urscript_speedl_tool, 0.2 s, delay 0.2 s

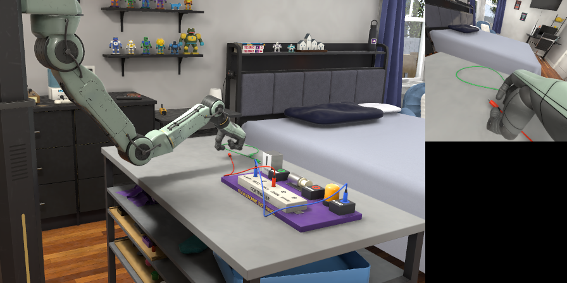R 72 505 1866, -16 93 33, 90 0 44, 11, tips 22 35 129, 24 78 131, 8 52 89, -14 48 80. Base. Camera 536, 1 24 97, 100 -2 0

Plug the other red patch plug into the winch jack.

speedl(in_tool([0.000, 0.001, 0.002, 0.00, 0.00, 0.00]), a=5)
rq_move(229)
set_thumb([0.000, 0.000, 0.000])
set_index([0.000, 0.000, 0.000])
set_middle([0.000, 0.000, 0.000])
set_ring([0.000, 0.000, 0.000])
set_base([0.000, 0.000, 0.00])
